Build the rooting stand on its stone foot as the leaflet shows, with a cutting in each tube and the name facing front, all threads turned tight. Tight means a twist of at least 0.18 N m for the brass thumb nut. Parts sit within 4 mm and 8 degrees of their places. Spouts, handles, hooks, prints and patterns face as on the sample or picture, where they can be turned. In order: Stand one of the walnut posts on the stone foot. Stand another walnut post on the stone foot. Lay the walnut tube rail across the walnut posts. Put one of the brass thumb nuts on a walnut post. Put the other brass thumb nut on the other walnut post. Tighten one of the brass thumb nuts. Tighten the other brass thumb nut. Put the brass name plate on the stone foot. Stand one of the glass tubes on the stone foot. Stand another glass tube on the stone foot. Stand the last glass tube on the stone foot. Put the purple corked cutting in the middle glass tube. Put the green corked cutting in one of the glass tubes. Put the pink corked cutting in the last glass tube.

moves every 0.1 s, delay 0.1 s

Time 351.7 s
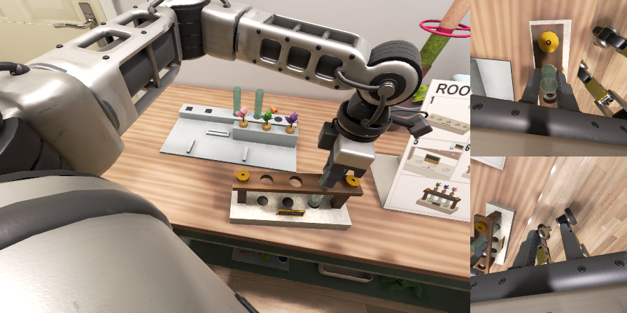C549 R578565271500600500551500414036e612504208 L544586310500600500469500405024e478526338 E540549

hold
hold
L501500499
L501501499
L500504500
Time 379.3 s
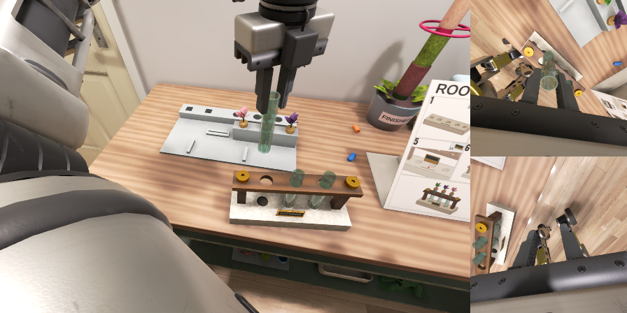C549 R578565271500600500551500414036e612504208 L513553316500600502590500544024e446509338 E540549

L502525489
L501518496
L501509499
hold
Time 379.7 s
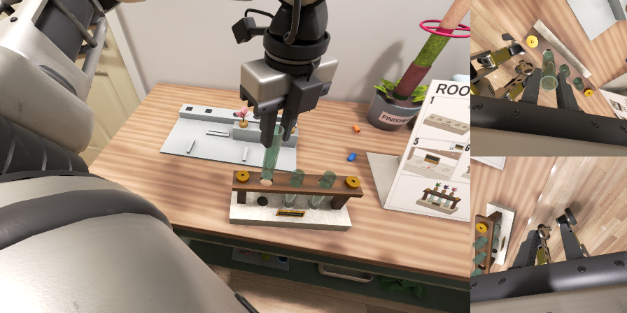C549 R578565271500600500551500414036e612504208 L514562311500600501589500545024e448512339 E540549

L500500500
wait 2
L500502499
L500505499
L500509499
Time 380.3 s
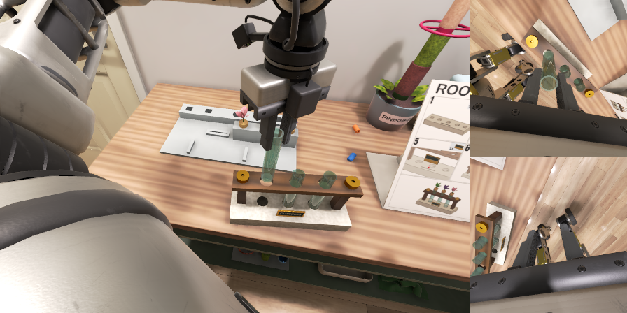C549 R578565271500600500551500414036e612504208 L514563311500600501589500545024e448512339 E540549

L500513499
L500521500e498506502
L500529500e500509502
L500535500
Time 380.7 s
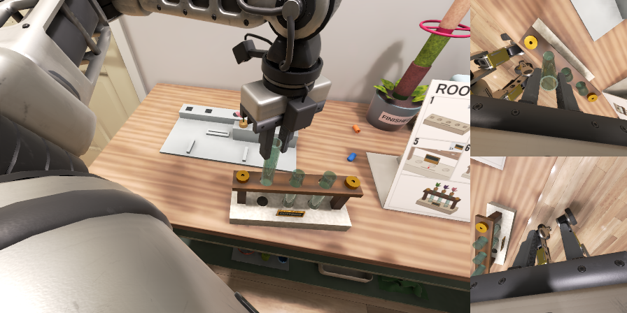C549 R578565271500600500551500414036e612504208 L514571311500600501589500545024e448516340 E540549

L500536500
L500529500
L500521500
L500515500
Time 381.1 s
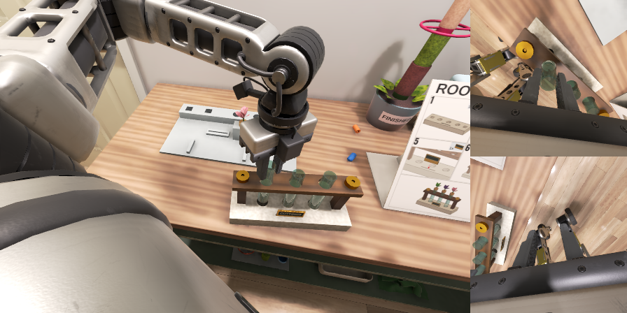C549 R578565271500600500551500414036e612504208 L514584311500600500589500545024e449521341 E540549

L500511500
hold
L500501500
hold
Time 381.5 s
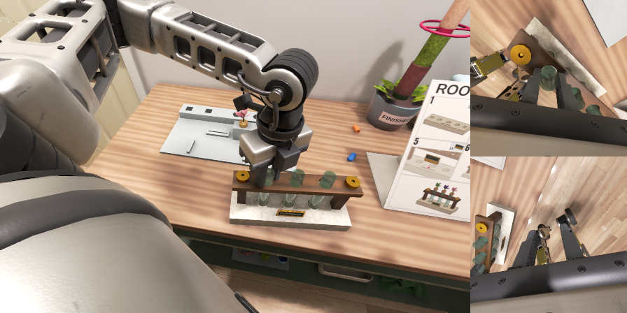C549 R578565271500600500551500414036e612503208 L514589311500600501589500545024e450523341 E540549

hold
L500500500
hold
hold
hold
L500500500500500500512
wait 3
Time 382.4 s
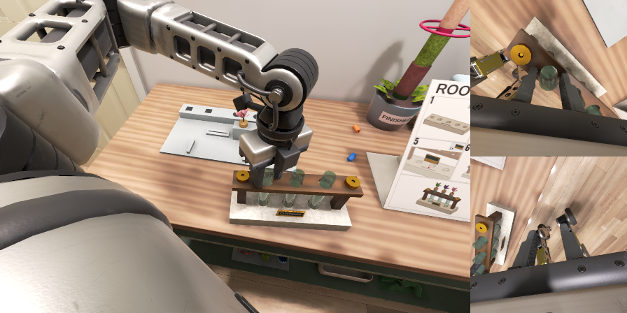C549 R578565271500600500551500414036e612504208 L514589311500600501589500545036e450523341 E540549

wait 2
L500495500
L500490500
L500483500
L501478501500500500508
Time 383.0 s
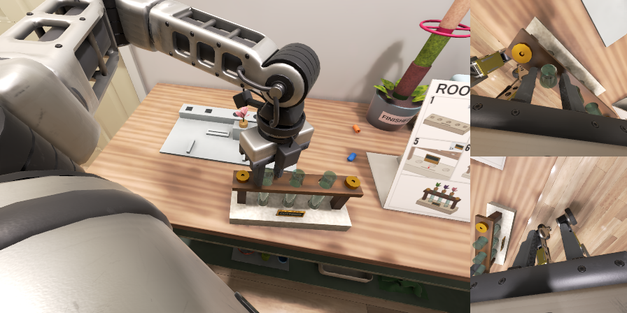C549 R578565271500600500551500414036e612504208 L514587311500600501589500545036e449522341 E540549

L504476506502500501500
L509478514506501503500
L517490525511503505500
L524503535516504507500
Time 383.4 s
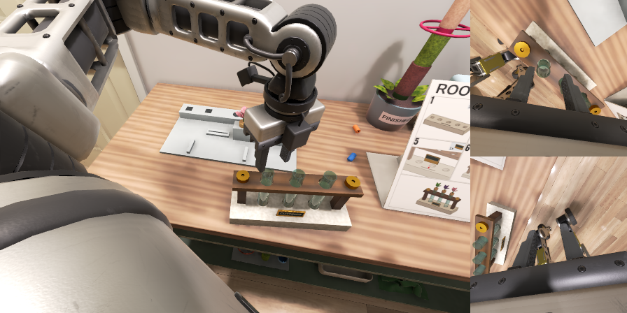C549 R578565271500600500551500414036e612504208 L517576315497600507590500543044e455517340 E540549

L527511541519504508500e541494497
L528514542520504508500e541496495
L529514542520505508500e541500493
L528514541520505508500
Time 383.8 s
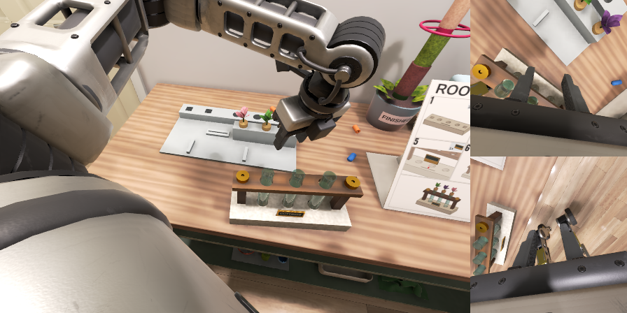C549 R578565271500600500551500414036e612504208 L529581333486593535593500538044e473515339 E540549

L527516542520505507500
L524518541519504506500
L515520537515503504500
L506522531509503502500
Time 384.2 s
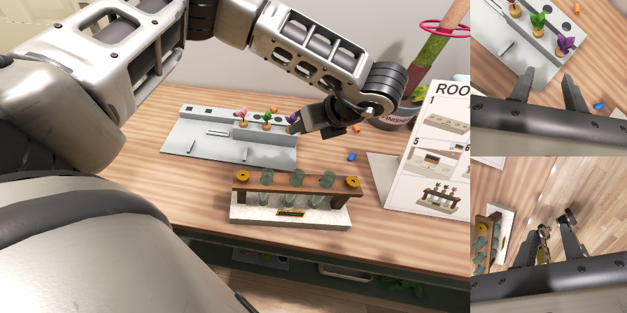C549 R578565271500600500551500414036e612503208 L540588351479577560595501532044e487520335 E540549

L500519522504502501500
L498514513
L498507506
hold
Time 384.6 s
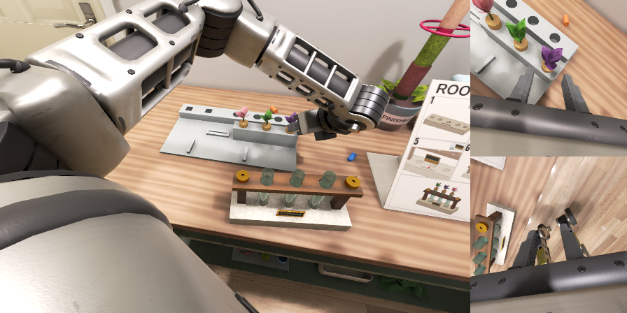C549 R578565271500600500551500414036e612503208 L540595359479574564595500530044e487524335 E540549

hold
hold
L499505504501501500500
L497510509
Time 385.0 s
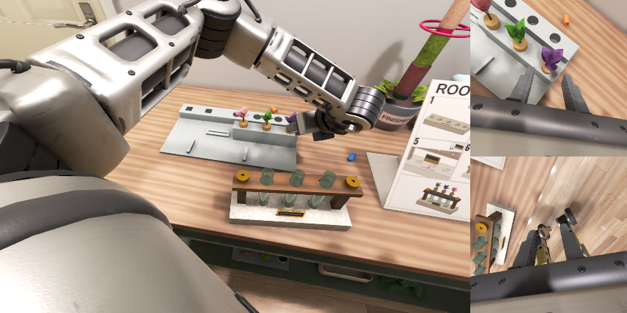C549 R578565271500600500551500414036e612504208 L540595360480573565595500530044e487524335 E540549

L496514512500502500500
L496516514500503499500
L497513512
L497509508
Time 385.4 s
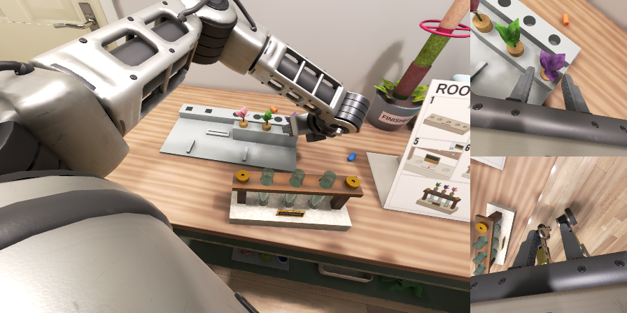C549 R578565271500600500551500414036e612504208 L538602365482573566596499527044e485528336 E540549

L499504504
hold
hold
L500500499500500500497
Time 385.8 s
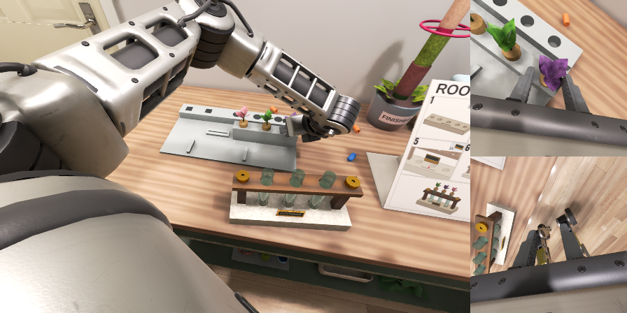C549 R578565271500600500551500414036e612504208 L538603367482573566596499527044e484528336 E540549

L500500500500500500496
L500500500
L500500500500500500497
hold
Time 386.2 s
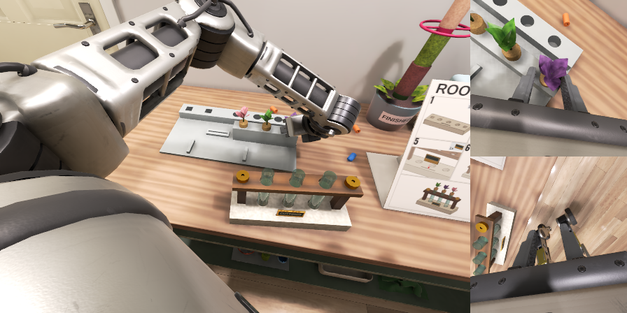C549 R578565271500600500551500414036e612504208 L538603367482573566596499527037e484528336 E540549

L500500500500500500497
hold
L500500500500500500497
hold
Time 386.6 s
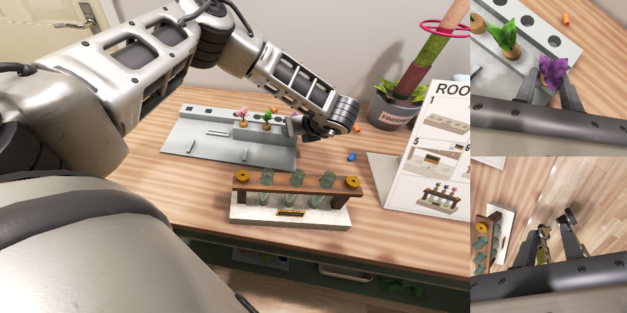C549 R578565271500600500551500414036e612504208 L538603367482573566596499527031e484528336 E540549

L500500500500500500497
hold
L500500500500500500497
hold
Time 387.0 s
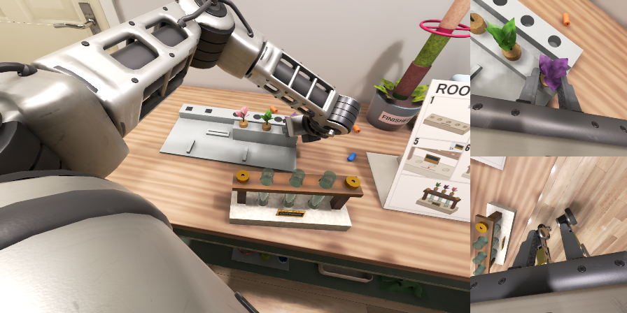C549 R578565271500600500551500414036e612504208 L538603367482573566596499527026e484528336 E540549

hold
L500500500500500500497
hold
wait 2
L500490500500500500497
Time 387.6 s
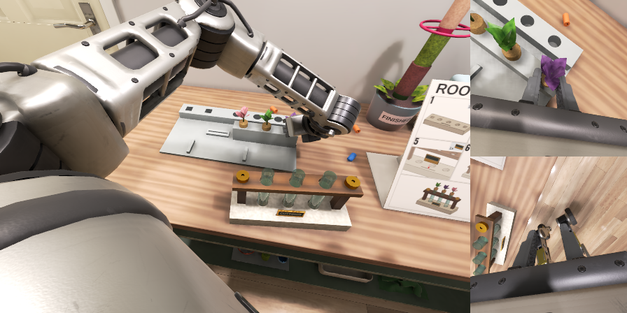C549 R578565271500600500551500414036e612504208 L538603367482573566596499527023e484528336 E540549

L500479500500500500496e496485501
L500470500e497479500
L500467499500501501500e495479500
L500471498500505501500
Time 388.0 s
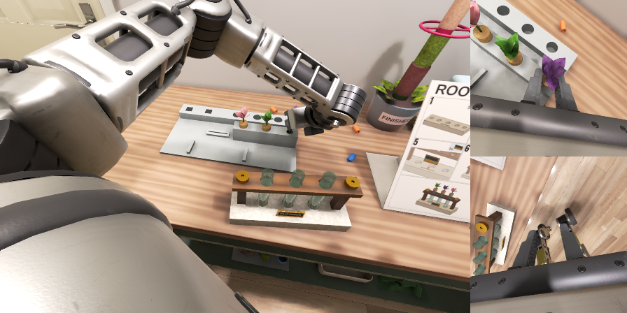C549 R578565271500600500551500414036e612503208 L538593367482573566596499526020e482520337 E540549

L501477497500511500500
L501480492500522500500
L501480485500531500500
L501481479500535500500
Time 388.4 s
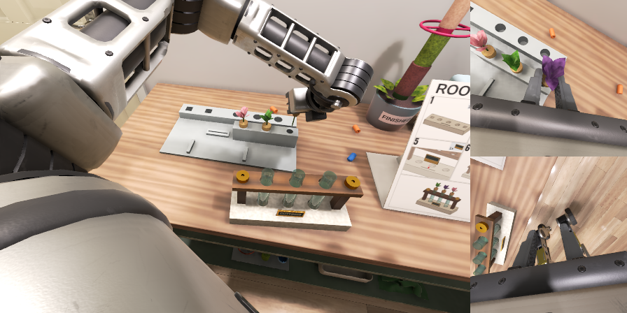C549 R578565271500600500551500414036e612504208 L538584365495573568600500508020e475515338 E540549

L500483475500536500500
L499485472500537500500e455490500
L499486470500537500500e456492497
L498486469499537501500e455496495
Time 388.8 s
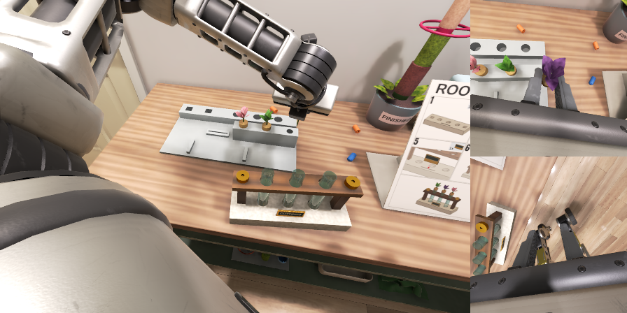C549 R578565271500600500551500414036e612504208 L538576354532573561589500454020e456510339 E540549

L497487469499537501500e456499493
L497487468500537500500e458507493
L496488467500537500500e463509492
L496488469500536500500
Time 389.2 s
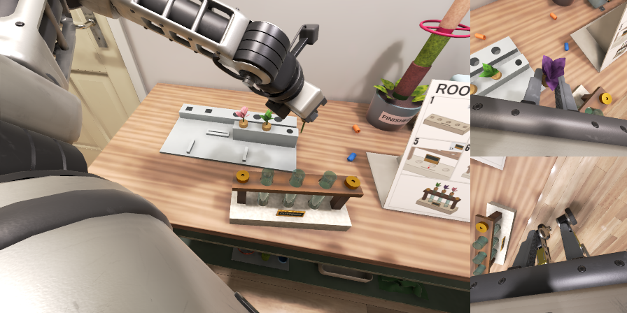C549 R578565271500600500551500414036e612504208 L537569338561573530543500410020e433511335 E540549

L496488471500534500500
L495489471500533500500
L494490472500533500500e491512499
L493491473500534501500
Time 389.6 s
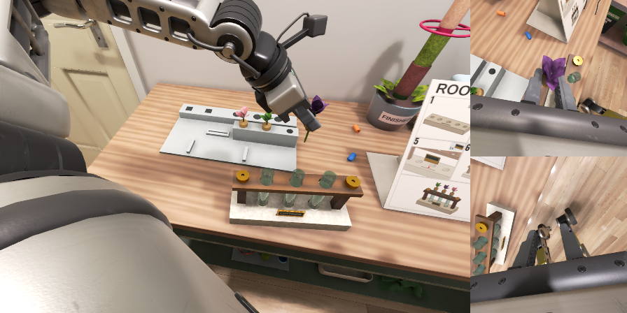C549 R578565271500600500551500414036e612503208 L535564325568573495493500400020e426513333 E540549

L492495472500536501500
L493498474500537500500
L493502478500537500500
L493507484500531499500
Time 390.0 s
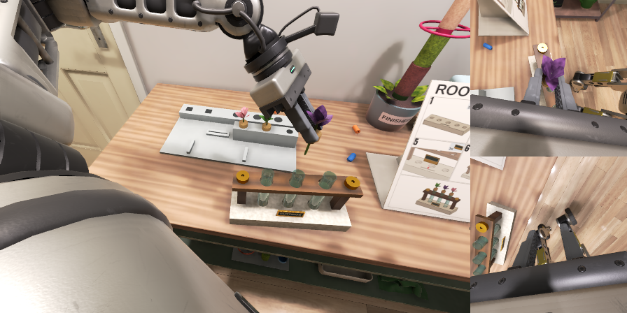C549 R578565271500600500551500414036e612504208 L531562313555574461443500418020e430517336 E540549

L495512490500522499500
L497516495500513500500
L499519498
L500521500
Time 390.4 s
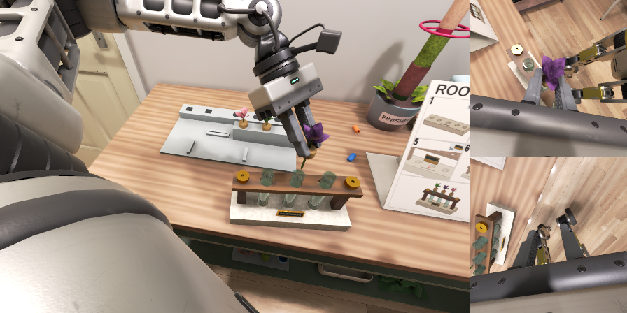C549 R578565271500600500551500414036e612504208 L530568309542573447422500438020e435520338 E540549

L500520500e503503501
L500515501
hold
hold
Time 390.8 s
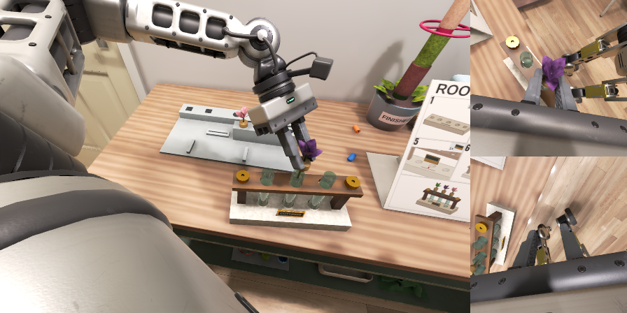C549 R578565271500600500551500414036e612504208 L530575310542573447422500438020e435521338 E540549

L500500500
hold
L500502499
L500505499
L500507500
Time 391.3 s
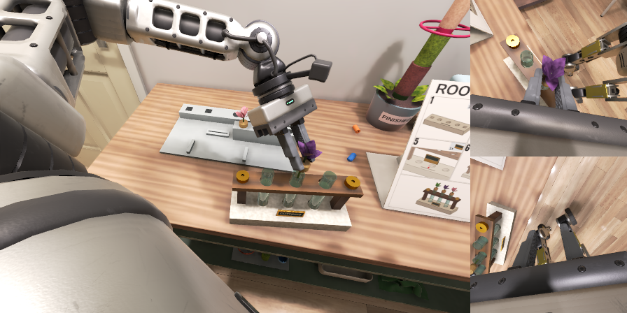C549 R578565271500600500551500414036e612504208 L530576310542573447422500438020e435521338 E540549

L500508500
L500509500
L500510500
L500510500
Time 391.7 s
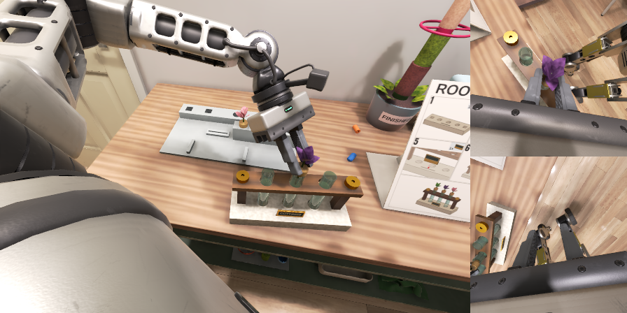C549 R578565271500600500551500414036e612504208 L530579309542573447422500438020e436523338 E540549

L499511500
L499511500
L499509500
hold
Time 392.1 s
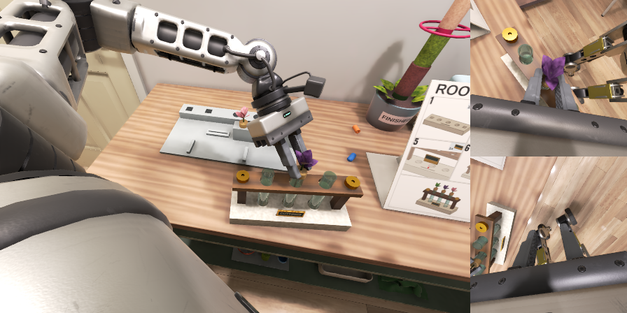C549 R578565271500600500551500414036e612504208 L530581310543573447422501438020e436524339 E540549

hold
L499504500
L499501500500501501520
hold
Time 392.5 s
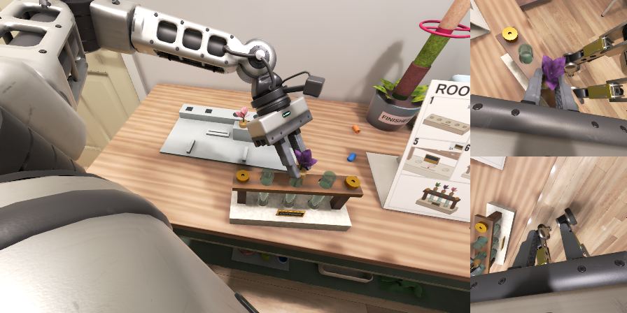C549 R578565271500600500551500414036e612504208 L529581310543573446422500438020e436524338 E540549

hold
hold
L500499500
hold
hold
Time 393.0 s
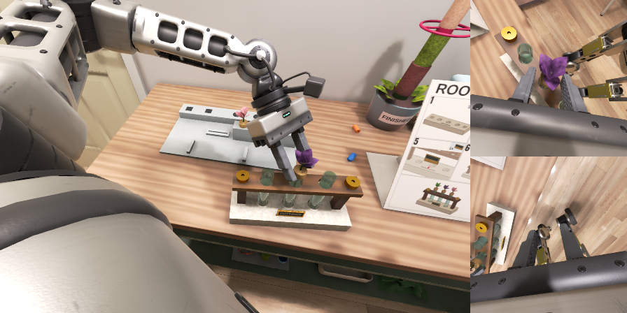C549 R578565271500600500551500414036e612504208 L529582310542573446421500438040e436524338 E540549

hold
L497495504
L494489508
L491484511
L489481514
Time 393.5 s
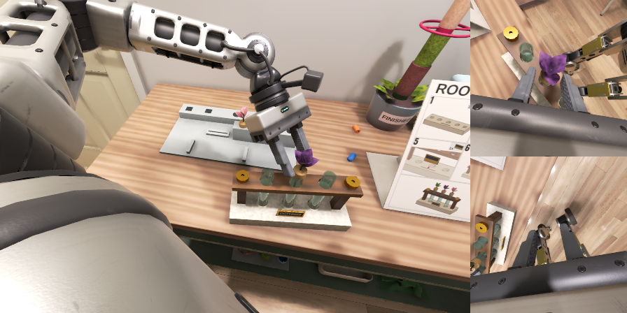C549 R578565271500600500551500414036e612504208 L528578312542573446421500438040e433523337 E540549

L488480515
L488480515
L488480515
L489481515501500501504
